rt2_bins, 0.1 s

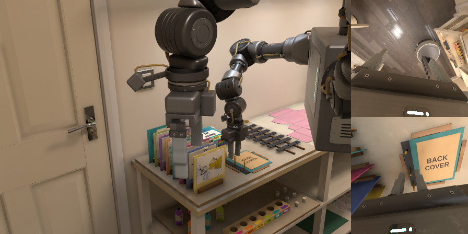R 378 -280 856, 0 0 -100, -62 -78 0, 28. L 384 501 1247, 0 0 -100, 0 -100 0, 110. Base. Camera 258 1029 1521, 25 -90 -35, -97 -25 -4

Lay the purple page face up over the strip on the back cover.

0 135 129 139 128 128 140 191 128 128 128 128 128 128 0 128 128 128
